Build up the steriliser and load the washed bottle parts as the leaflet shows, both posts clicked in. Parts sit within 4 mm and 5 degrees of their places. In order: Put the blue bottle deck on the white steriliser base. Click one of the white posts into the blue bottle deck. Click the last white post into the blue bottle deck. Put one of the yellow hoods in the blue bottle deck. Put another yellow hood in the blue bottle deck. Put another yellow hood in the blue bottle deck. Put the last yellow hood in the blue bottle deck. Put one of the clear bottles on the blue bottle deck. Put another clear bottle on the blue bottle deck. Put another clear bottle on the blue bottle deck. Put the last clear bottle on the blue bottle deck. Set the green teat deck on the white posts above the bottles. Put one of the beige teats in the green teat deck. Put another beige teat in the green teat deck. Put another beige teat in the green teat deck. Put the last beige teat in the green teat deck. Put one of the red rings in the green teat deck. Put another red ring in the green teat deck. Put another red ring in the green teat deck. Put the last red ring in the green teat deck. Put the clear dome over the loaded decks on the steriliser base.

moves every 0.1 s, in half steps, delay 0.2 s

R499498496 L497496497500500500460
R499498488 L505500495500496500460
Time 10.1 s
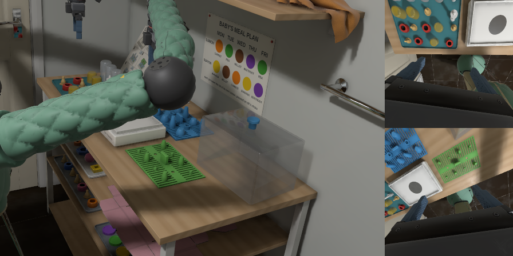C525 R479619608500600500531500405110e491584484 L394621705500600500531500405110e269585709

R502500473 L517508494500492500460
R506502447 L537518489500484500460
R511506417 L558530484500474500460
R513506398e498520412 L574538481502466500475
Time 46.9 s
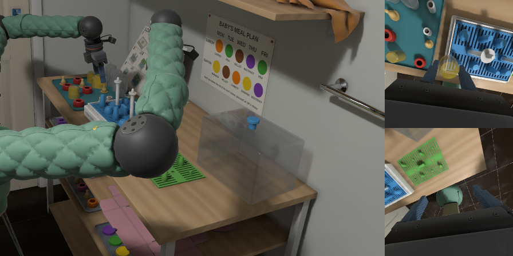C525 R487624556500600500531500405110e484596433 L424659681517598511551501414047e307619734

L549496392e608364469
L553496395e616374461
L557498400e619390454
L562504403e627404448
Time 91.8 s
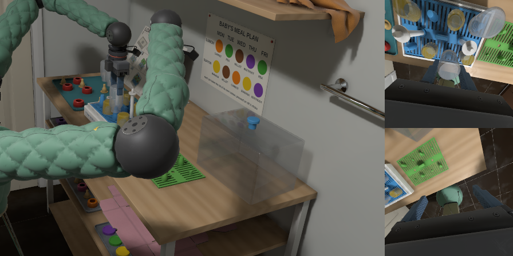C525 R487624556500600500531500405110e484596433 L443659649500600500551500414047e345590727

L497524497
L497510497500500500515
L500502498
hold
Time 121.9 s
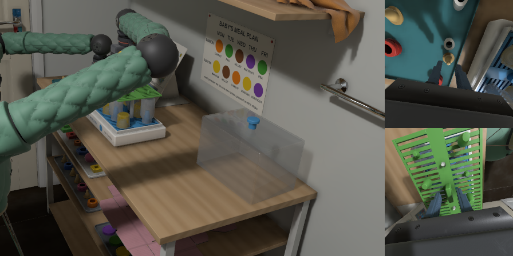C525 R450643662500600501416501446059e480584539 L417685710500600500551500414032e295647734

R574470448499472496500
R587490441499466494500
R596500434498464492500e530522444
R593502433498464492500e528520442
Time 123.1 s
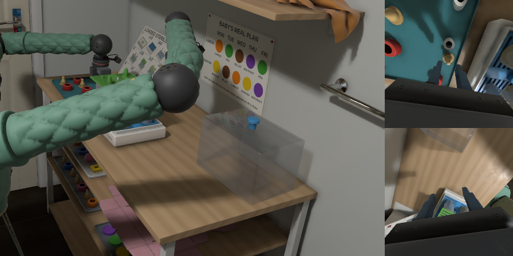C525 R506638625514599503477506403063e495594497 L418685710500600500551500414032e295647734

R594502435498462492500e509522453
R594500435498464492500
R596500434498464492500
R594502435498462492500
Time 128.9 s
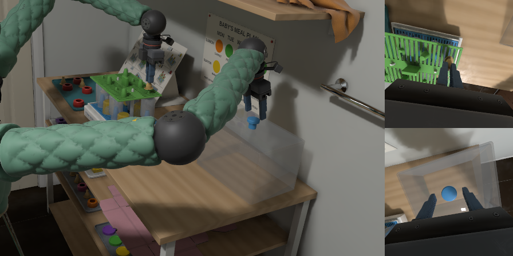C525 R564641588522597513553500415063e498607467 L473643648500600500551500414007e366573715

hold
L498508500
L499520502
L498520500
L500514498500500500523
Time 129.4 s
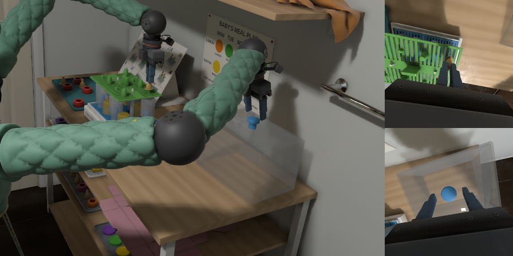C525 R564641588522597513553500415063e498607467 L473645649500600500551500414007e366574715

L499506496
hold
hold
L498492499
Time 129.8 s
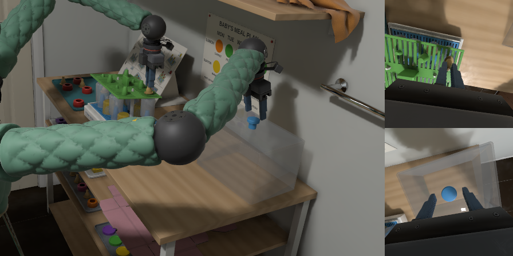C525 R564641588522597513553500415063e498607467 L473648649500600500551500414022e366575715

L498478499
L498460500
L495446515e498498500
L493444539502500500503e486506509
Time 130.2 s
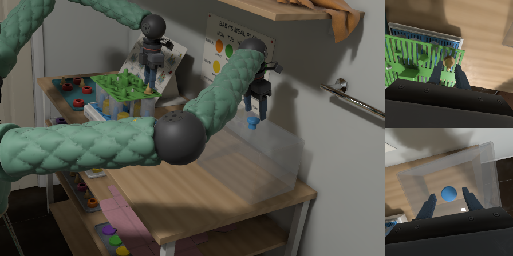C525 R564641588522597513553500415063e498607467 L473645649500600500551500414030e365573715

L485468569e472522521
L476494592500500500500e460538530
L466512600e451548536
L456518603e445552537
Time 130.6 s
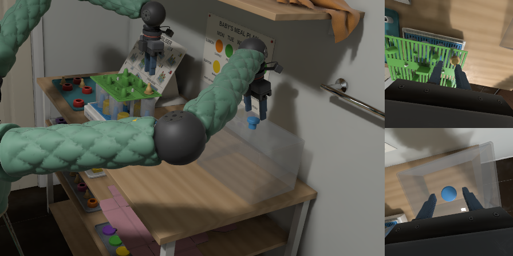C525 R564641588522597513553500415063e498607467 L471637660500600500551500414030e356578720

L451518598e445554536
L447520597e442558532
L446520593e441558528
L445520591e442560526
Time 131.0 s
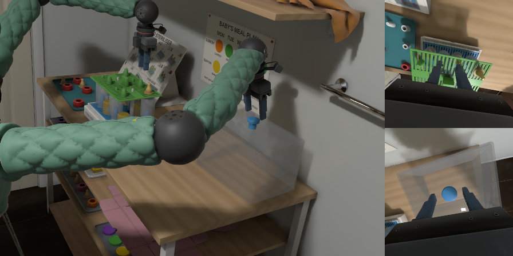C525 R564641588522597513553500415063e498607467 L461641683500600500551500414033e340590728

L441520592e442564524
L439526590
L440534586
L443542581
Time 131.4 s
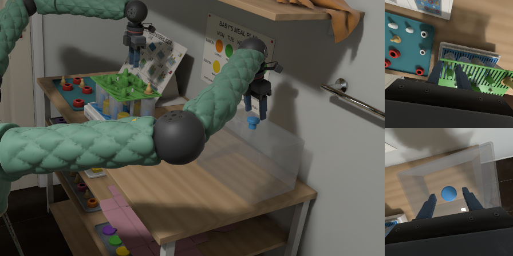C525 R564641588522597513553500415063e498607466 L449647703500600500551500414033e324605733

L444554577
L445558572
L445564570
L445564572
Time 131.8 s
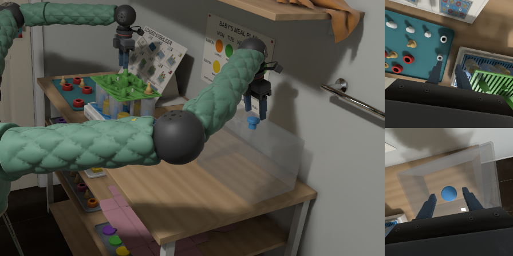C525 R564641588522597513553500415063e498607466 L437658721500600500551500414033e311622736

L443564573
L443562571
L444562569
L449556563
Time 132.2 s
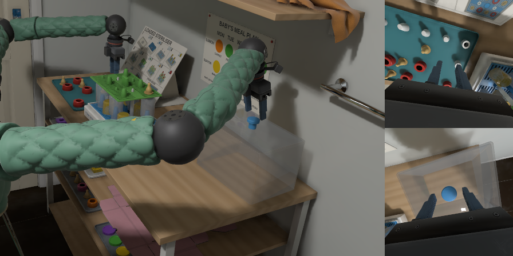C525 R564641588522597513553500415063e498607466 L425672737500600500551500414033e299641735

L461542546
L474524529e489510496
L486508511
L496500501
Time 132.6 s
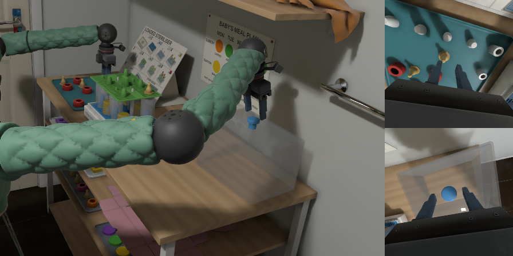C525 R564641588522597513553500415063e498607466 L416684750500600500551500414033e292653732

hold
hold
L500504498
L500514500
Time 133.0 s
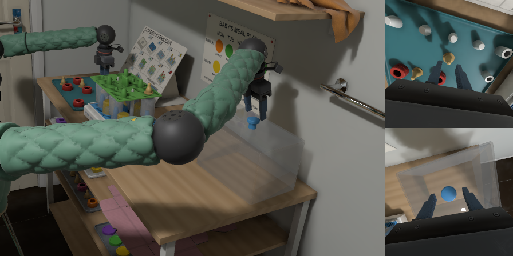C525 R564641588522597513553500415063e498607466 L415685751500600500551500414033e291653732

L500522500
L498524499
L497516497
L499506496
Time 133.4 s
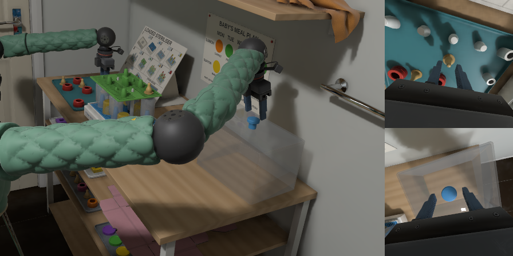C525 R564641588522597513553500415063e498607466 L415689751500600500551500414033e291653732

L500500498
hold
hold
L497496497500500500475
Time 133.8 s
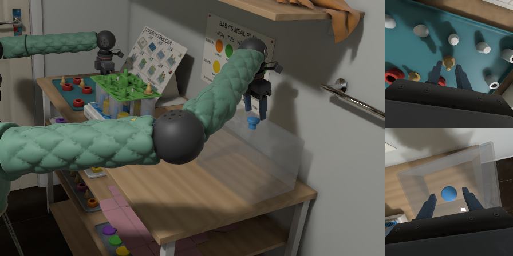C525 R564641588522597513553500415063e498607466 L415691751500600500551500414033e291654732

hold
hold
hold
L500496498500500500496
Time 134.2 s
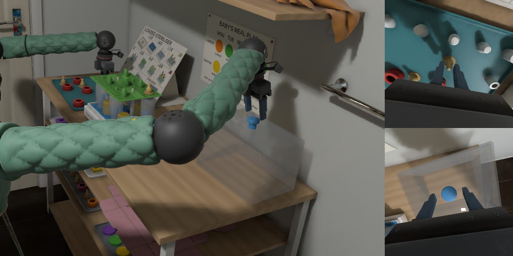C525 R564641588522597513553500415063e498607466 L415691751500600500551500414010e291654732

hold
L499494496
L499480494
L501464487
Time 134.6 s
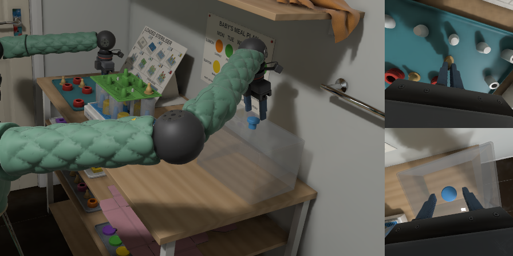C525 R564641588522597513553500415063e498607466 L415691751500600500551500414007e291654732

L508444465
L513428443
L518422426
L521424415
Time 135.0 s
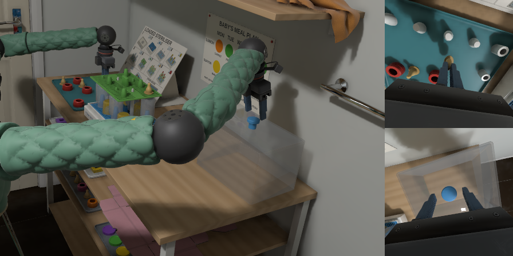C525 R564641588522597513553500415063e498607466 L417681745500600500551500414007e293650733

L521428413
L522426409
L522428411
L522426411e545426506
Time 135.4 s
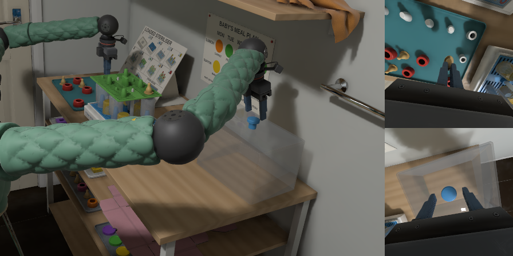C525 R564641588522597513553500415063e498607466 L422665726500600501551501414007e299639735

L520426411
L522428409
L524434408
L525440404
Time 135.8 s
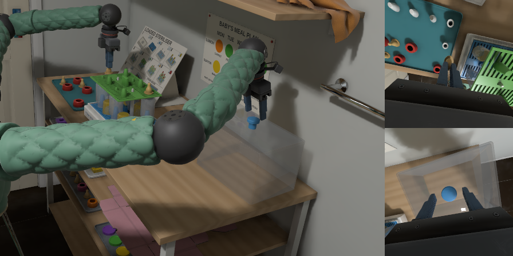C525 R564641588522597513553500415063e498607467 L427650708500600501551501414007e307624735

L526452399
L526462393e561420488
L528470391
L527474389
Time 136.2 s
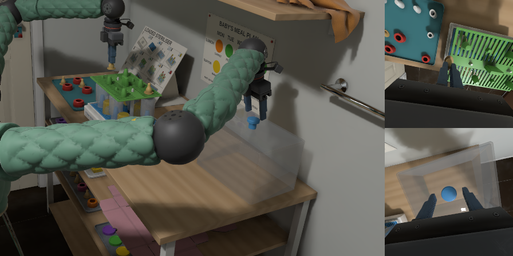C525 R564641588522597513553500415063e498607467 L433640686500600501551501414007e318607733

L528480391e572420475
L528492391e576428474
L525510398e580438471
L522524409e572452475
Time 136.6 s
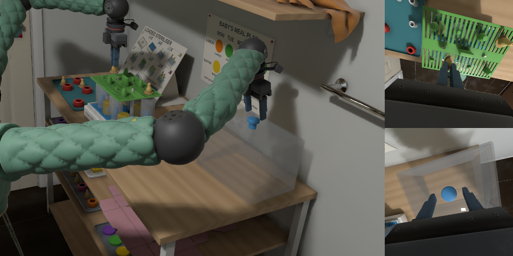C525 R564641588522597513553500415063e498607467 L439637663500600501551501414007e331590728

L514526437e556472483
L509520467e537488491
L503510487e522498497
L499502494
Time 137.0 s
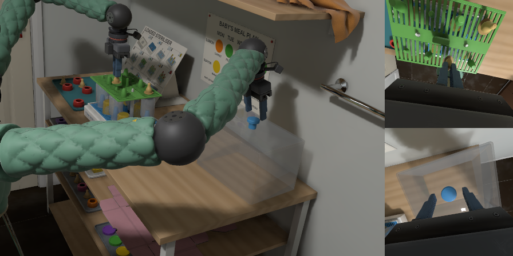C525 R564641588522597513553500415063e498607467 L443642650500600501551501414007e341582724

hold
hold
L500510498
L500522500
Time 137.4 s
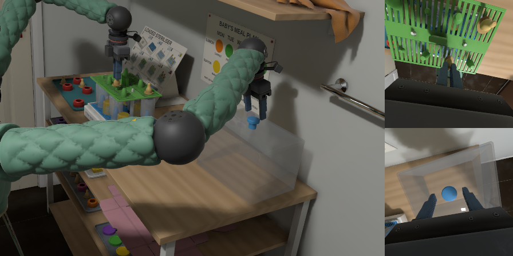C525 R564641588522597513553500415063e498607467 L443643649500600500551500414007e341582724

L498520500
L498512499500500500523
L499504496
hold
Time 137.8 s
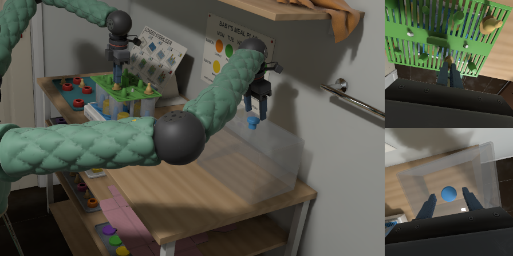C525 R564641588522597513553500415063e498607467 L443647649500600500551500414007e342583725

hold
L498494499
L498480499
L498462499
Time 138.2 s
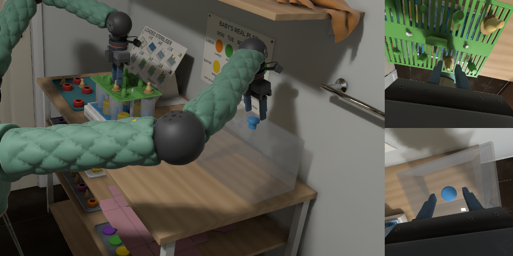C525 R564641588522597513553500415063e498607467 L443648649500600500551500414030e342583725

L497440505e501490496
L494426518502500500503e492496500
L487444548
L478474575500500500500
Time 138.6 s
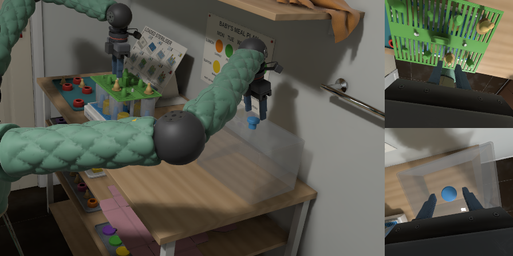C525 R564641588522597513553500415063e498607467 L442637651500600500551500414030e339582724

L466504592
L459520596e444578532
L453528597e440594533
L450530592
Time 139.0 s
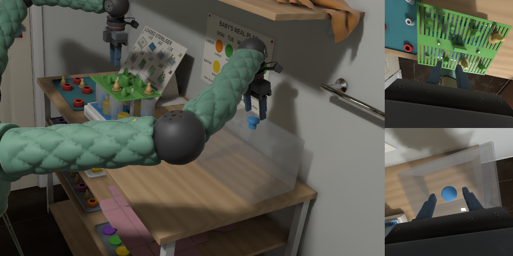C525 R564641588522597513553500415063e498607467 L436636670500600500551500414033e325595730

L445532589
L442532585
L440536584
L440538584
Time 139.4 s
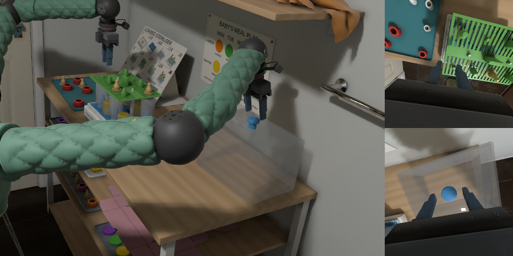C525 R564641588522597513553500415063e498607467 L426642688500600500551500414033e313612734

L438542584
L437542581
L436542579
L434542579e450598481
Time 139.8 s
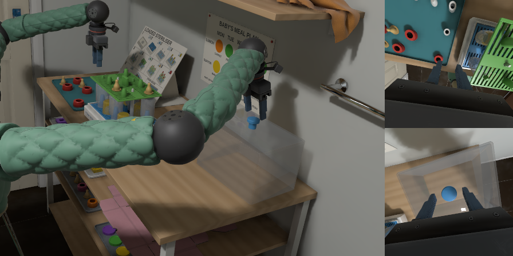C525 R564641588522597513553500415063e498607467 L413652707500600500551499414033e299637735

L442538569e456566479
L450530557e459536481
L454526550e457522481
L448532557e454522478
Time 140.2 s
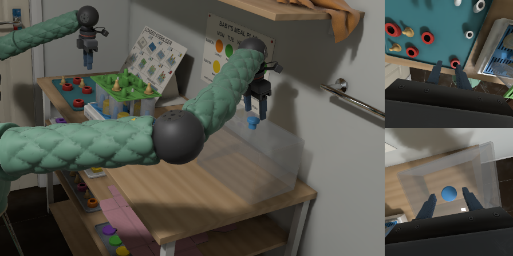C525 R564641588522597513553500415063e498607466 L400661723500600500551499414033e288659731

L438538570e448526473
L432542578e446530470
L431542576e450534469
L429542576e456534469
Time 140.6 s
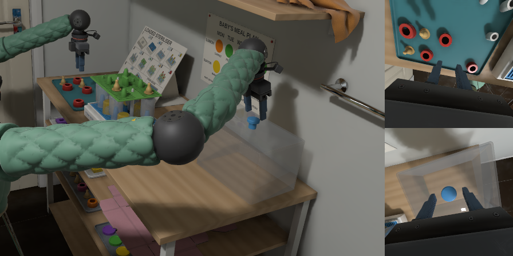C525 R564641588522597513553500415063e498607467 L386670739500600500551500414033e273669723

L429540574e460530470
L432540571
L436538568
L453528552e476502485
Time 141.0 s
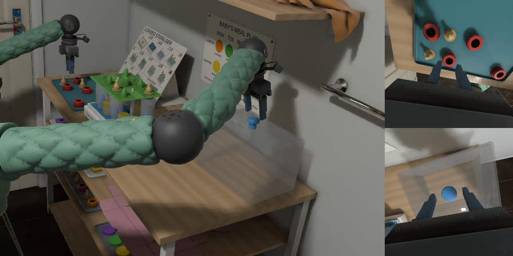C525 R564641588522597513553500415063e498607467 L371680755500600500551500414033e264677715

L468516532e484488493
L484506512
hold
hold
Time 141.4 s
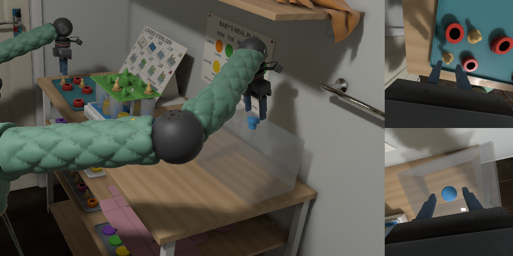C525 R564641588522597513553500415063e498608467 L364685763500600500551500414033e259678712

hold
L500504500
L500514500
L500522498
L499524496
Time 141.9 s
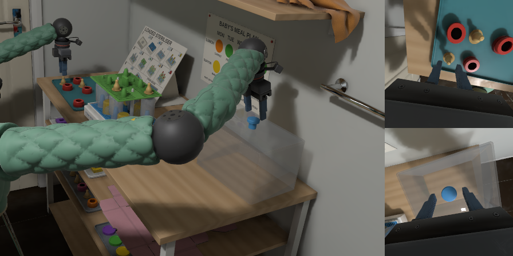C525 R564641588522597513553500415063e498608467 L364686764500600500551500414033e259678712

L499518496
L500506498
L500500498
hold
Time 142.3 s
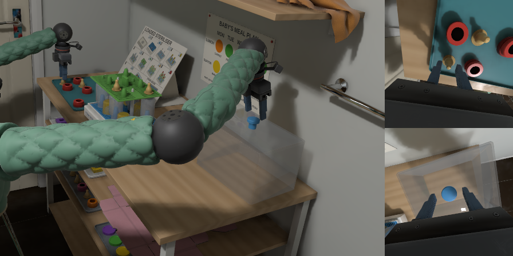C525 R564641588522597513553500415063e498608467 L364691763500600500551500414033e258680711

L498496499500500500474
hold
hold
hold
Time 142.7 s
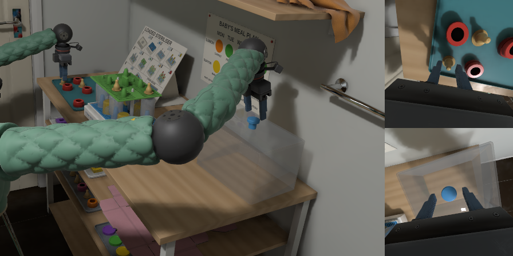C525 R564641588522597513553500415063e498608467 L364691764500600500551500414033e258680711

hold
hold
L501488496500500500497
L503476493
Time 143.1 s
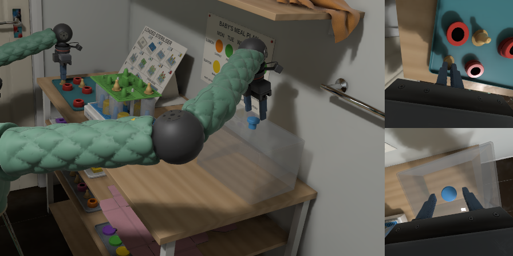C525 R564641588522597513553500415063e498608467 L364691764500600500551500414008e258680711

L513458485
L526440471e527472527
L543434455e534462533
L556440442e537460535
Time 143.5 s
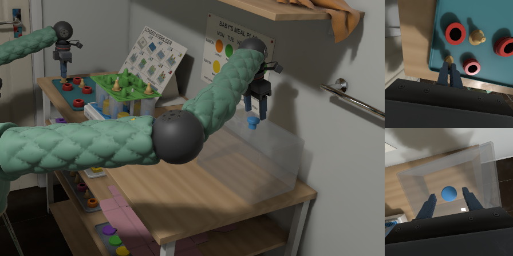C525 R564641588522597513553500415063e498608467 L366685762500600500551500414007e261677714

L565446434
L570450430
L572452430
L568454431
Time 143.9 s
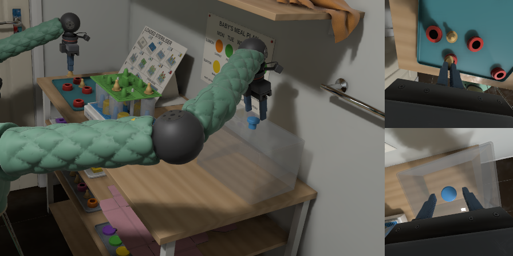C525 R564641588522597513553500415063e498607467 L377675751500600500551501414007e267671719

L568452429
L571450428
L569452428
L569450428
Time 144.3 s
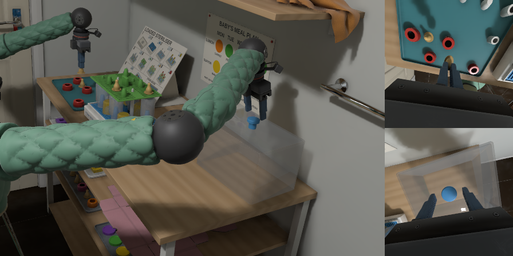C525 R564641588522597513553500415063e498607467 L393665736500600501551501414007e278661726

L569452428
L570454430
L571452428
L569452428
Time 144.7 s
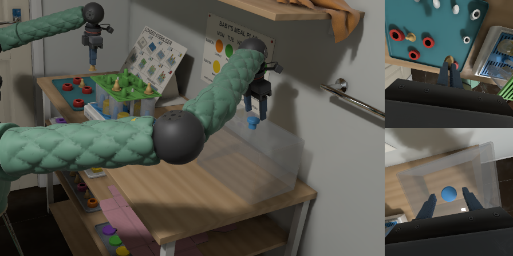C525 R564641588522597513553500415063e498607467 L410654720499600501551501414007e296642734

L569452428e583422511
L569450428e588420506
L571456428e586414500
L571456428e585406493
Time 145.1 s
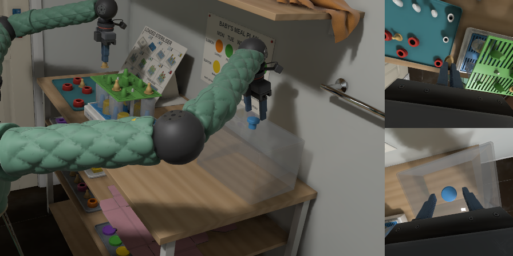C525 R564641588522597513553500415063e498607467 L425644705499600500551501414007e312625736

L573468425e588416490
L573484425e591430487
L569502428e589442485
L563518434e583456485
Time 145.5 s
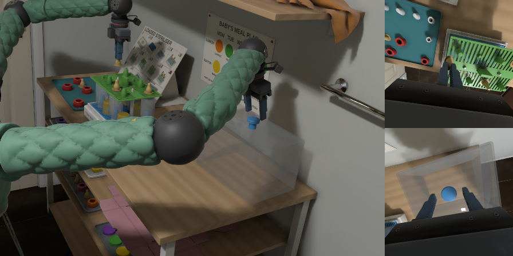C525 R564641588522597513553500415063e498607466 L441637690499600500551501414007e329607734

L548524450e567474488
L528520471
L511514485
hold
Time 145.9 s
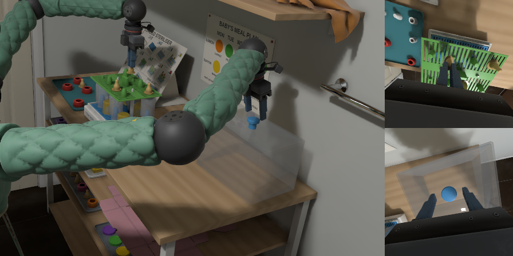C525 R564641588522597513553500415063e498607467 L454641678499600500551501414007e341601732

hold
hold
hold
L500510498
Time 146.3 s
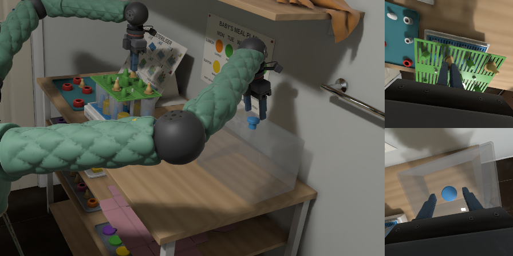C525 R564641588522597513553500415063e498607467 L455643677500600500551500414007e342601732

L500522498
L498520499
L498512499500500500523
L499504496
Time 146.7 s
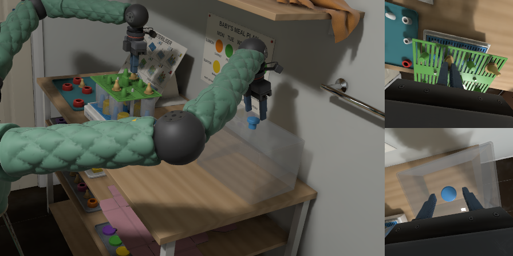C525 R564641588522597513553500415063e498607467 L455646677500600500551500414007e342602732

L499500496
hold
hold
hold
